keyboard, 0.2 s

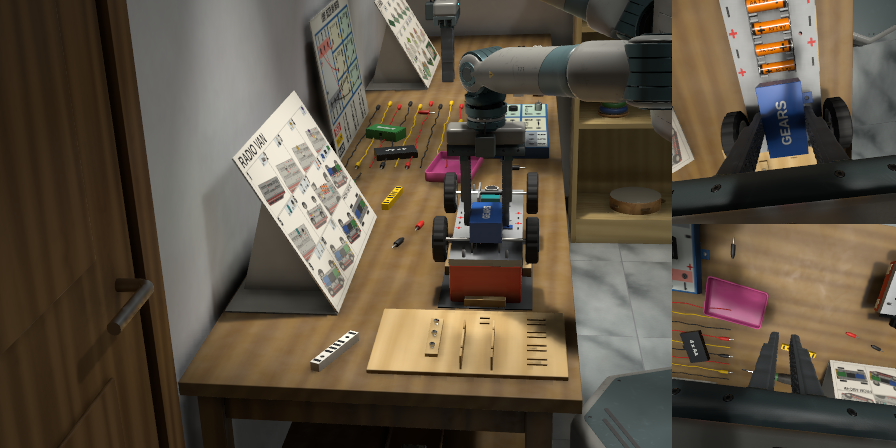R 216 492 2134, 0 100 0, -18 0 -98, 16. L 225 625 1613, 0 100 0, 98 0 -18, 53. Base. Camera 760, -2 36 93, 100 6 0

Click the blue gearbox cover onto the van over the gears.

L> f4 x10
